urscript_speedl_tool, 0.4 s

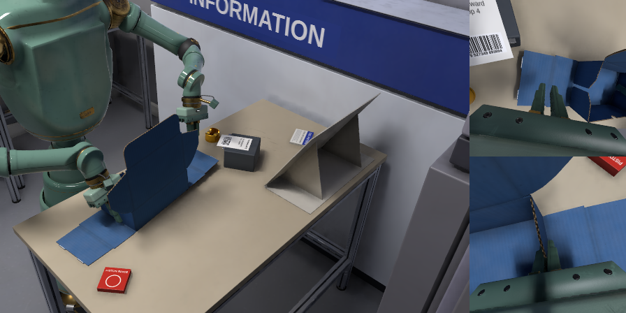R -313 939 981, 39 90 -21, -59 7 -81, 2. L -112 855 1278, 5 93 -36, -61 -25 -75, 11. Base. Camera 961, 2 58 81, 100 -3 0

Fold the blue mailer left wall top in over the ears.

speedl(in_tool([0.000, 0.001, 0.000, 0.06, 0.00, 0.03]), a=5) # right
rq_move(252) # right
speedl(in_tool([-0.029, -0.205, 0.009, -0.73, -0.15, -0.24]), a=5) # left
rq_move(255) # left
set_base([0.000, 0.000, 0.000])
